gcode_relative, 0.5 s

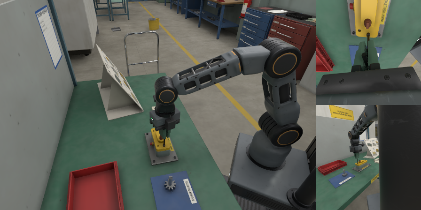R 448 227 130, 1 0 -100, -59 -81 -1, 4. Base. Camera 241 696 633, 36 -72 -59, -90 -44 -1

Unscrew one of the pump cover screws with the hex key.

G91 G1 X-2.3 Y-0.7 Z-1.1 A0.6 B0.4 C-61.3 S0.1
